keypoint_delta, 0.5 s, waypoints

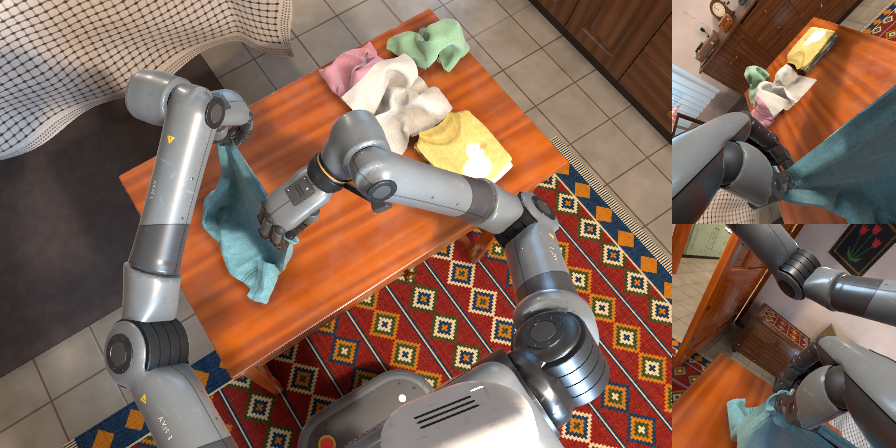R -88 867 313, -17 98 -9, -85 -20 -48, 0, tips 16 46 120, 25 59 124, 6 58 124, -13 54 121. L -200 865 497, -19 98 3, -81 -14 -57, 0, tips 17 -43 121, 24 -57 124, 6 -56 123, -13 -52 121. Base. Camera 1834, -1 93 36, 100 1 0

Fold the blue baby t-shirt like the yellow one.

R529532516500500499500499499t504523488i499483493m500492497r500500500 L530533515497500503497500503t504475487i499517493m500507497r500500500
